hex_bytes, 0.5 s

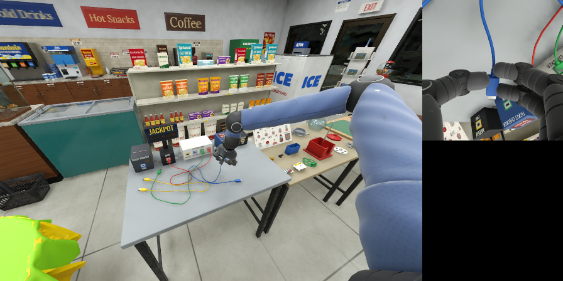R 78 589 666, -6 88 47, -85 -29 44, 6, tips 0 -16 159, 15 10 161, -15 16 160. Base. Head -14 33. Camera 686, 0 55 83, 100 0 0

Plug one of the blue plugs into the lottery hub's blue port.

9B8B7A87687A9D52B5FFF800800800800800800800800800800800800800800
